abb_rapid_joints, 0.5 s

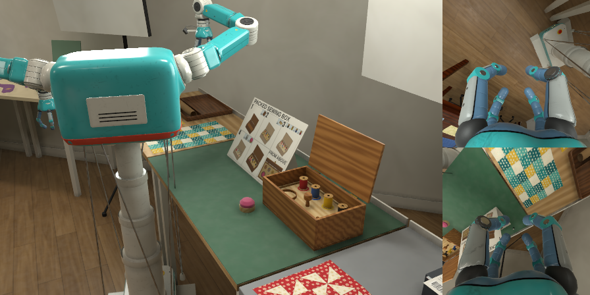R joints 88 73 -61 92 -76 106 -77, 468 -350 449, 0 0 -100, 47 -88 0, 34, tips 0 -24 123, 24 0 123, 0 24 123, -24 0 123. L joints 67 88 -85 129 -98 67 -18, 336 362 198, 1 -1 -100, 27 -96 1, 45, tips 0 29 123, 29 0 123, 0 -29 123, -30 0 123. Torso joints 561. Base. Camera -1486 -204 825, 91 -10 -40, -12 -99 -3
T_ROB_R: MoveAbsJ [88.1,73.1,-61.2,91.5,-75.9,106.3,-77.4], vmax, fine, tool0;
T_ROB_R: g_MoveTo 34.1;
T_ROB_R: Set_thumb [0.0,-23.8,123.2];
T_ROB_R: Set_index [23.6,0.0,122.8];
T_ROB_R: Set_middle [0.0,23.7,123.0];
T_ROB_R: Set_ring [-23.7,0.0,122.9];
T_ROB_L: MoveAbsJ [66.6,88.2,-84.5,128.9,-97.5,66.6,-18.0], vmax, fine, tool0;
T_ROB_L: g_MoveTo 45.4;
T_ROB_L: Set_thumb [0.0,29.4,123.3];
T_ROB_L: Set_index [29.5,0.0,123.3];
T_ROB_L: Set_middle [0.0,-29.4,122.9];
T_ROB_L: Set_ring [-29.9,0.0,123.2];
Set_torso [560.8];
Set_base [0.0,0.0,0.0];

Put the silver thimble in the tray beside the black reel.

T_ROB_R: MoveAbsJ [74.6,84.6,-65.1,96.5,-77.0,92.6,-75.1], vmax, fine, tool0;
T_ROB_R: g_MoveTo 34.5;
T_ROB_R: Set_thumb [0.0,-24.0,123.2];
T_ROB_R: Set_index [23.9,0.0,122.9];
T_ROB_R: Set_middle [0.0,24.0,123.1];
T_ROB_R: Set_ring [-23.3,0.0,123.0];
T_ROB_L: MoveAbsJ [66.4,88.4,-84.5,129.0,-97.6,66.5,-18.2], vmax, fine, tool0;
T_ROB_L: g_MoveTo 45.6;
T_ROB_L: Set_thumb [0.0,30.1,123.3];
T_ROB_L: Set_index [29.6,0.0,123.3];
T_ROB_L: Set_middle [0.0,-29.5,122.9];
T_ROB_L: Set_ring [-29.9,0.0,123.1];
Set_base [-2.2,-0.1,0.1];
